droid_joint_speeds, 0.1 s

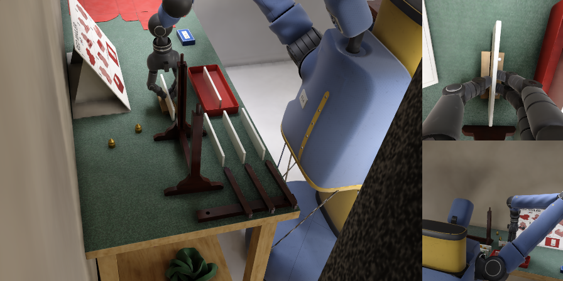R joints 141 36 -124 121 -70 37 -14, 608 -191 44, -7 0 -100, -100 -3 7, 2, tips 0 -12 176, 15 12 177, -15 12 178. Torso joints 321. Base. Camera 830 1099 1010, -22 -71 -67, -97 24 6

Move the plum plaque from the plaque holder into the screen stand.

[0.07, -0.02, 0.04, -0.07, -0.07, 0.11, -0.05, 1.00, 0.000, 0.000, 0.000, 0.000, 0.000, 0.000, 0.000, 0.000, 0.000, 0.000, 0.000, 0.000, 0.00]
